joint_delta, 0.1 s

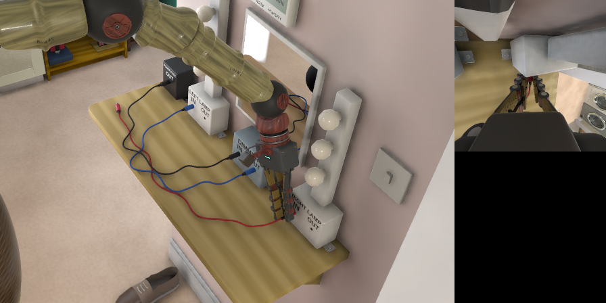R joints 32 52 26 56 -34 45 10, 619 -497 977, -13 -39 -91, -28 -87 41, 11. Torso joints 412. Base. Camera -220 -862 1990, 61 40 -68, 60 -80 8

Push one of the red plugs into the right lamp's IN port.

R499502497493500488500489 B500500500
